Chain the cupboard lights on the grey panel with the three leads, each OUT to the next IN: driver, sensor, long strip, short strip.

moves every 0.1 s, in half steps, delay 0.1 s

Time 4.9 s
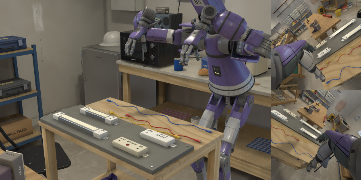C518 R500593723500600500428500431096t515488623i521606624m504606625r487607622e505580806 L558585633500600500572500569096t515512623i521394624m504394625r487393622e642570632

hold
Rm500498500
Ri498500500m500481499r500489501
Ri496500500m500456485r500458494
Ri495500500m502444462r502436467
Ri496500500m502457456r503447447
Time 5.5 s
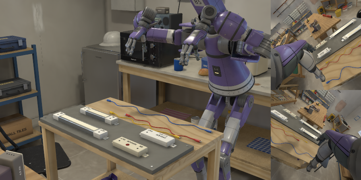C518 R500593723500600500428500431081t515488623i518606624m504563611r488565615e505580806 L558585633500600500572500569096t515512623i521394624m504394625r487393622e642570632

Rm502480467r502475456
Rr501495477
Rm500498493r500499493
Rm500500495r500500495
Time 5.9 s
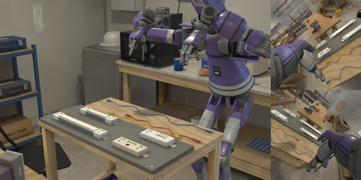C518 R500593723500600500428500431071t515488623i515605624m506543578r490539570e505580806 L558585633500600500572500569096t515512623i521394624m504394625r487393622e642570632

Rr500501496 Lm500502500
Li498500500m500519499r500511501
Li496500500m500544485r500542494
Li495500500m501556462r502564467
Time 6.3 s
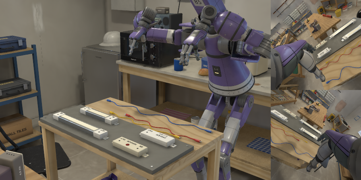C518 R500593723500600500428500431072t515488623i515605624m506544574r490540566e505580806 L558585633500600500572500569093t515512623i519394624m504414623r487408622e642570632

Lm502543456r503553448
Li498500500m502520467r503526454
Lm501505486r501504475
Lm501502493r500500492
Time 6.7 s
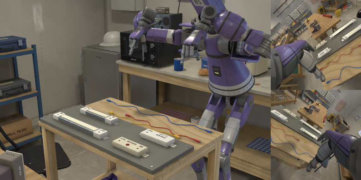C518 R500593723500600500428500431072t515488623i515605624m506544574r490540566e505580806 L558585633500600500572500569071t515512623i516395624m506456579r490460570e642570632

Ri500497501 Li499501500m500500495r500500496
Rt500506501i500489501 L504506496501500501500t500494501i499506501
Rt500511501i500484499 L514518489503500503500t500489501i500511501
Rt500512501i500486496 L530536476506498506500t500488501i500514499
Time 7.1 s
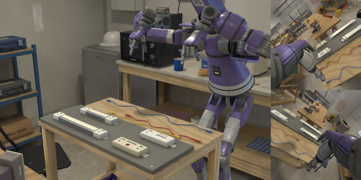C518 R500593723500600500428500431061t515493624i515594625m506544574r490540566e505580806 L559587632499600501572500569063t515507624i515401625m506456574r490460566e644572632

Rt500511500i500488489 L545556463508498509500t500489499i500514493
Rt500510494i501488484 L556570454511498512500t500490494i500513486
Rt500512486i501489487 L559576452512498513500t500488486i501512484
Rt501512483i501490493 L563578450512498513500t500488484i501510489
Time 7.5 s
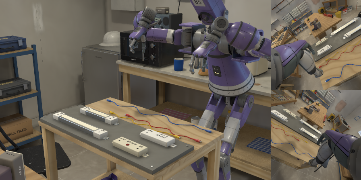C518 R500593723500600500428500431037t516508619i516577609m506544574r490540566e505580806 L569600623492599508571500570038t516492619i515420612m506456574r490460566e661581633

Rt501510487i501490498 L563578450512498513500t501490487i502510495
Rt501511494i500495500 L560576450512498513500t501489493i501510499
Rt501511498i501495500 L557574453512498513500t501490498i501505500
Rt500506500i500499500 L547560463510498510500t500494499i500505500
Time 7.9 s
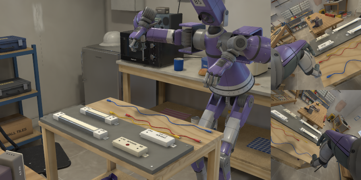C518 R500593723500600500428500431020t517522607i517569608m506544574r490540566e505580806 L581616613483597517570500571019t517478606i517431608m506456574r490460566e679586639

Rt500505498i501492497m500500499r500500498 L534542472507498507500t500496500i500501500
Rt500497500i500498500m501500500r500500499 L519524485t500498499i501507498m500500499r500499498
Rt500501500r501500500 L507510493t500503500i500501500m500500501r500499500
Rt501502501m500500501r500500501 L501502499500500500500t501498500m500500501
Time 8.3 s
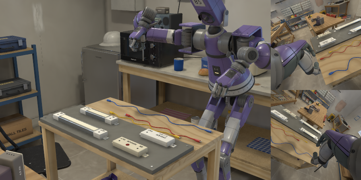C518 R500593723500600500428500431016t517524606i518565607m507543574r490540565e505580806 L586622610479596520570500572013t517475606i518436607m506457574r490459565e684586642

Lt501493498i501505498m500500499r500500499
Rt500508497i501492497m500500499r500500499 Lt500500501i500499500m500500499r500501500
R501500499t500501500i499500500m500501500r500500501 L499500501t500499500i500500501m500499500
R504502496497500497500i500501500m500500501r500500501 Lt500501501i499497501m500500501r500500501
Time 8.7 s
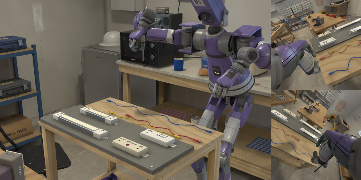C518 R500593723500600500428500431008t517530606i518563607m506544574r490540566e505580806 L586622610479596520570500572012t517473606i518435607m506456574r490460566e684586642

R510504487494502491500m500500501r500500501
R519506479492502486500 Li500499500
R526508469489504480500
R535508461486506474500e495502486
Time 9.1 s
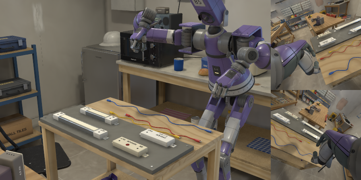C518 R504594719509599494427503432012t517528607i518566607m507544575r490540567e504581804 L586622610479596520570500572011t517472606i518434607m506457574r490460566e684586642

R543510456486506469500e495496483
R553508451484508463500e495498480
R560508447482512456500e493506476
R569506442484514446500e492506474
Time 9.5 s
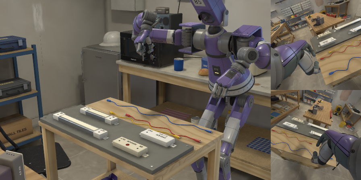C518 R516596708534592482425515436012t517528607i518566607m507544575r490540567e503581799 L586622610479596520570500572011t517472606i518434608m506457574r490460566e684586642

R576502441484516437500e493506470
R583496439489520430500e492508469
R585490441493524426500e494508462
R586486439499526418500e494508462
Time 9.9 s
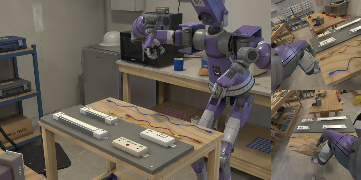C518 R534594695569565468431545444012t517528607i518566607m507544575r490540567e501582792 L586622610479596520570500572011t517472606i518434608m506457574r490460566e684587642

R587478441504530410500e495508460
R583476442512532405500e497510456
R579472443520532403500e496512459
R573470443530534396500e498512455
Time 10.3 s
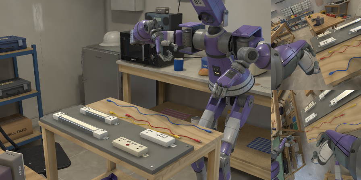C518 R552587682587515453464585461012t518528607i518566607m507544575r490540567e500584783 L586622610479596520570500572011t517472606i518434608m506457574r490460566e684586642

R566470442540534392500e499514450
R558474442550534391500e501514452
R548480440557532389500e504514449
R539486440564530388500e505516451
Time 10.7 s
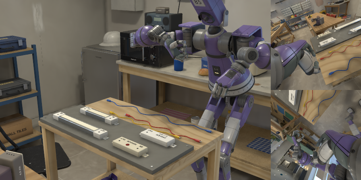C518 R563580669566472430533594493012t518528607i518566607m507544575r490540567e501586773 L586622610479596520570500572011t517472606i518434608m506457574r490460566e684586642

R535496438571528387500
R532502438577528387500
R527510438580526387500
R521518438581526385500
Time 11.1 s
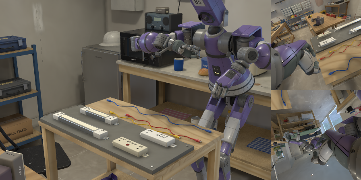C518 R568580655526479406592536517012t517528607i518566607m507544575r490540567e502589762 L586622610479596520570500572011t517472606i518434608m506457574r490460566e684586642

R515526438581526385500
R511530437581528383500
R503536436580532384500
R494544436578536383500e519514454
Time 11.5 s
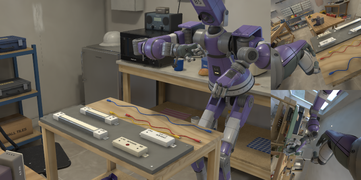C518 R569588641507525403586450493012t517528607i518566607m507544575r490540567e506593752 L586622610479596520570500572011t517472606i518434608m506457574r490460566e684586642

R484552440574542387500e521512455
R478554452565546401500
R477562461564548411500
R476566473558550422500e519508468
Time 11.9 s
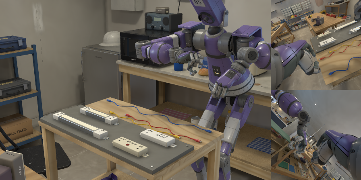C518 R565604631515566427515425435012t517528607i518566607m507544575r490540567e510595743 L586622610479596520570500572011t517472606i518434608m506457574r490460566e684587642

R478568485554548432500e517504472
R482570495549548441500e516504476
R486570505546546450500e516506476
R491564511543542458500e515504478
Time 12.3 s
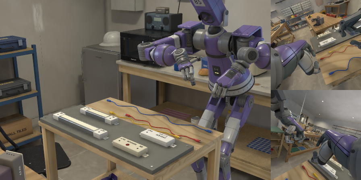C518 R563617631523579444468452418012t517528607i518566607m507544575r490540567e513596738 L586622610479596520570500572011t517472606i518434608m506457574r490460566e684586642

R494558517539538465500e513502482
R497550520536534471500e512502483
R500544523530528476500e512500483
R501540521529524481500e510502487
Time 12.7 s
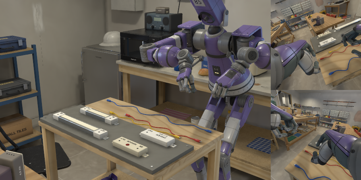C518 R562629635531586459441483421012t517528607i518566607m507544575r490540567e516597734 L586622610479596520570500572011t517472606i518434608m506457574r490460566e684587642

R501530518523520486500e509500489
R501524516517516489500e506500492
R501518513513512493500
R501506507
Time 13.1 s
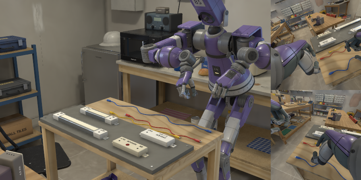C518 R563634639534588466430499428012t517528607i518566607m507544575r490540567e517598733 L586622610479596520570500572011t517472606i518434608m506457574r490460566e684587642

R500502503503502500500
hold
hold
hold
B504502500
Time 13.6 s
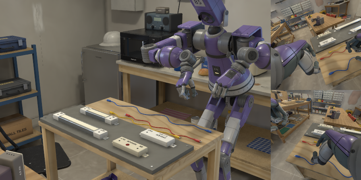C518 R563634639533588467430500429012t517528607i518566607m507544575r490540567e517597732 L586622610479596520570500572011t517472606i518434608m506457574r490460566e684587642

B514508500
B527516500
B539524500
B547528500
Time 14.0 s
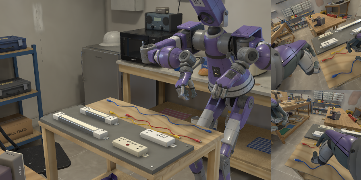C518 R560634629533588467430500429012t517528607i518566607m507544575r490540567e514597722 L583622600479596519570501572012t517472606i518434608m506457574r490460566e681587631

B549529501
B543525501
B532519500
B517510500
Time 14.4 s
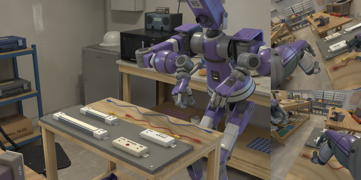C518 R554635608533589468430500429012t517528607i518566607m507544575r490540567e508597702 L577623578479596520570500572012t517472606i518434608m506457574r490460566e676587611

hold
hold
hold
hold
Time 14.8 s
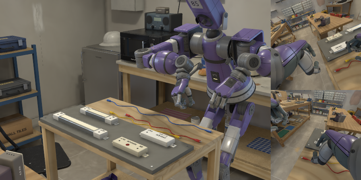C518 R554634608533588467430500429012t517528607i518566607m507544575r490540567e508597701 L578622579479596520570501572012t517472606i518434608m506457574r490460566e675587610

hold
hold
hold
R504516496
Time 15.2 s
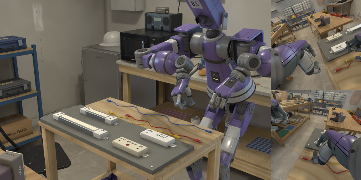C518 R554634608533588467430500429012t517528607i518566607m507544575r490540567e508597701 L577622578479596520570500572012t517472606i518434608m506457574r490460566e675587610

R510536487
R516558479
R520568475
R520578475e530538482
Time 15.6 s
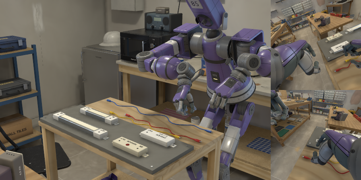C518 R557645604533589468430500429012t517528607i518566607m507544575r490540567e512604698 L577622578479596520570500572012t517472606i518434608m506457574r490460566e675587610

R522578474e531536481
R520576472e534538481
R520572475e536540485
R517560481e531532489
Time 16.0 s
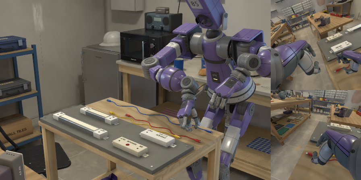C518 R561661598533589468430500429012t517528607i518566607m507544575r490540567e519612694 L577622578479596520570500572012t517472606i518434608m506457574r490460566e675587610

R513546488e524524491
R509530492e516516496
R504518496e507510502
Re503504500
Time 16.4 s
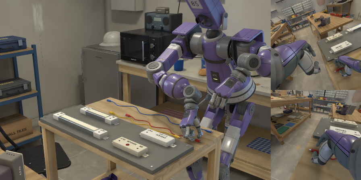C518 R563668596533588467430500429012t517528607i518566607m507544575r490540567e523615693 L577622578479596520570500572012t517472606i518434608m506457574r490460566e675586610

R500504500
hold
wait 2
R500500503
R500502506499498499500
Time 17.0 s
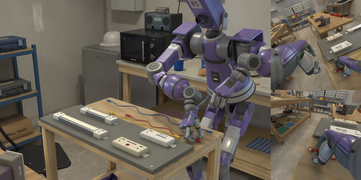C518 R563668596533588467430500429012t517528607i518566607m507544575r490540567e523616693 L577622578479596520570500572012t517472606i518434608m506457574r490460566e675587610

R500504506
R500504503
R500504500
R500504500
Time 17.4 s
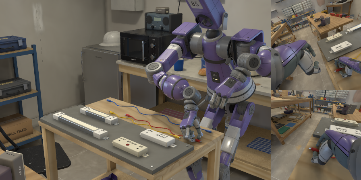C518 R563669597534588467431500428012t517528607i518566607m507544575r490540567e522616693 L577622578479596520570500572012t517472606i518434608m506457574r490460566e675587610

R500504500
R500504500
Rt500505499i500495500
R500502500
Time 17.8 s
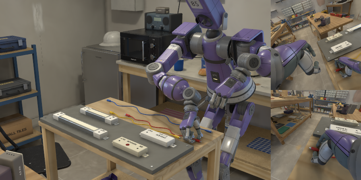C518 R563670597534588467431500428011t518528607i518565607m507544575r490540567e523617694 L577622578479596520570500572012t517472606i518434608m506457574r490460566e675587610

Rt500505500
Ri501495500
Ri501495500
Rt500501500
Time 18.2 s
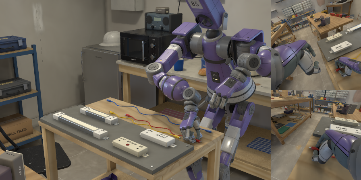C518 R563670597534588467431500428003t518533607i519559608m507543574r490540567e523617694 L577622578479596520570500572012t517472606i518434608m506457574r490460566e675587610

Rt500502499i500495500
Rt500500499i500499500r500500499
R500502500t500502498i500498498m500500498r500500498
Rt501505497i501496497m500500497r500500497
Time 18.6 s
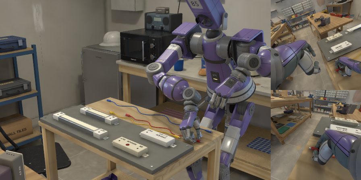C518 R563670597534588467431500428002t517533606i519557608m507543574r490540566e523617694 L577622578479596520570500572012t517472606i518434608m506457574r490460566e675587610

R500504500m500500497r500500497
R500504500t501506498i501494498m500500497r500500497
R500504500m500500497r500500497
R500504500m500500497r500500497
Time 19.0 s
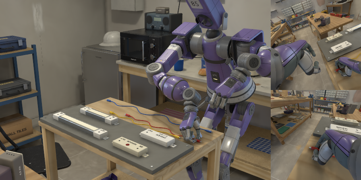C518 R563670597534588467431500428000t518535606i519556607m507544570r490540562e523617694 L577622578479596520570500572012t517472606i518434608m506457574r490460566e675587610

Rt500505498m500500497r500500497
Rm500500497r500500497
hold
Rm500500497r500501498
hold
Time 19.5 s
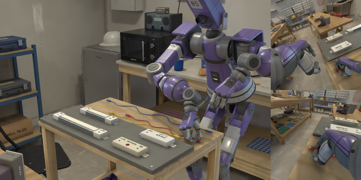C518 R563670597534588467431500428000t518535606i519556607m507544565r490541558e523617694 L577622578479596520570500572012t517472606i518434608m506457574r490460566e675587610

hold
R500498500t501508497i502492496m500501498r500501499
R500490500501500501500t501510496i502490495
R497474500501498504500t501511495i502489494r500501499
R494456500503496509500r500501499
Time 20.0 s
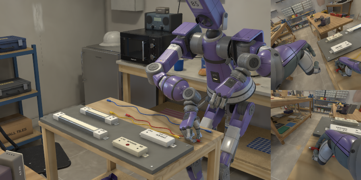C518 R563669597534588467431500428000t518535606i520556608m507545563r490542557e522616693 L577622578479596520570500572012t517472606i518434608m506457574r490460566e675587610

R486444500505492517500
R483438500508488526500e489436480
R479436498511486531500
R476438498512486533500
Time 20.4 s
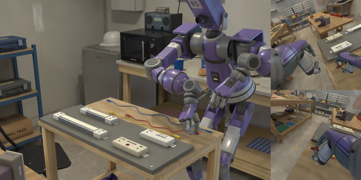C518 R559657597523594473436493424000t518535606i519556608m507545563r490543556e520604690 L577622578479596520570500572012t517472606i518434608m506457574r490460566e675587610

R472442499514484534500
R470450501512484536500
R466456499512484536500
R465460501511486534500
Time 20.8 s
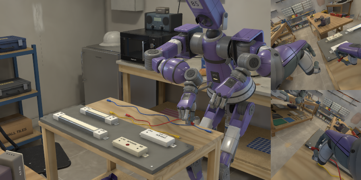C518 R553646598501599483447486416000t518535606i519556608m507545563r490543556e520593687 L577622578479596520570500572012t517472606i518434608m506457574r490460566e675587610

R463462499511486534500e501470496
R465464501512486533500e501490499
R465464501514484534500e501496499
R465464501512484536500
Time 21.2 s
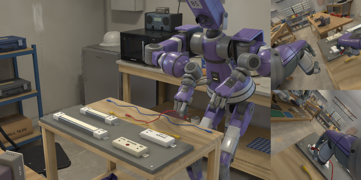C518 R544638598479597490461482410000t518535606i519556608m507545563r490543556e520589687 L577622578479596520570500572012t517472606i518434608m506457574r490460566e675586610

R465466501511486534500
R462468501511486534500
R460480502512484536500
R456490501512484536500
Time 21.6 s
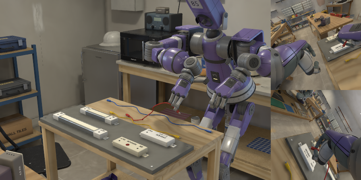C518 R536631598456590495475482405000t518535606i519556608m507545563r490543556e520583687 L577622578479596520570500572012t517472606i518434608m506457574r490460566e675587610

R452504502511484534500
R449512502511486534500
R449516505511486534500
R448516503512484536500e493488507
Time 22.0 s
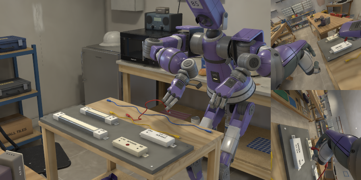C518 R525632599436576496490486402000t518535606i519556608m507545563r490543556e518582688 L577622578479596520570500572012t517472606i518434608m506457574r490460566e675587610

R450516503511484534500
R450516503511486534500
R450516503512486533500t501511495i502488492
R453514503512486530500
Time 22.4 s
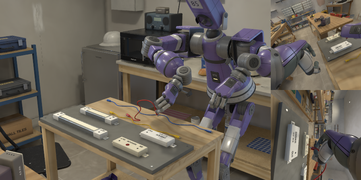C518 R514634600419559493503493400000t518535606i519556608m507545563r490543556e517581689 L577622578479596520570500572012t517472606i518434608m506457574r490460566e675587610

R465510504508490523500
R477506502503494514500
R490504501501496507500
R497502500
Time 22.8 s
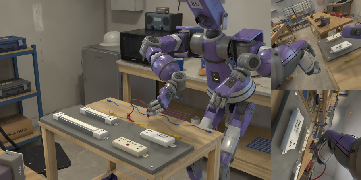C518 R507636600412547491510499401000t518535606i519556608m507545563r490543556e516581690 L577622578479596520570500572012t517472606i518434608m506457574r490460566e675587610

hold
hold
hold
hold
